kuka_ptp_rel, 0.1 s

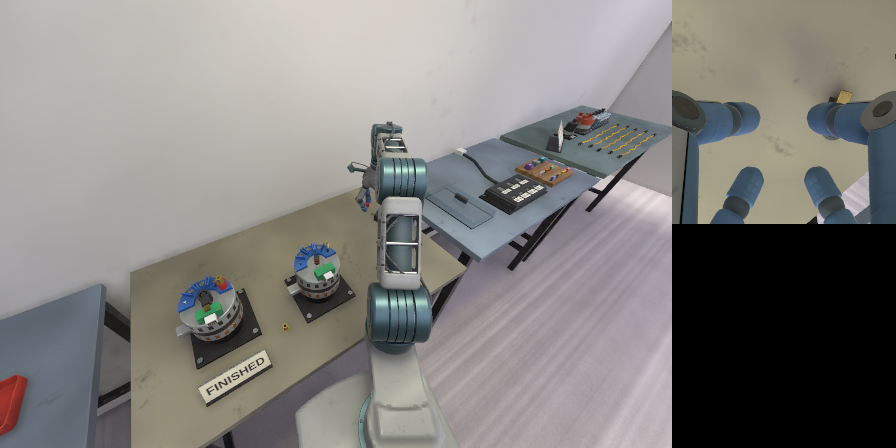R joints 16 3 37 65 -1 78 64, 667 -196 125, -1 1 -100, 15 -99 -1, 54, tips 0 -37 157, 36 0 157, 0 36 157, -36 0 157. Torso joints 514. Base. Camera 20 140 692, 70 -21 -68, -28 -96 0

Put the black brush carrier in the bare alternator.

PTP_REL {A1 0.61, A2 0.59, A3 4.80, A4 -5.99, A5 -0.14, A6 1.23, A7 3.16}
GRIP(54.6)
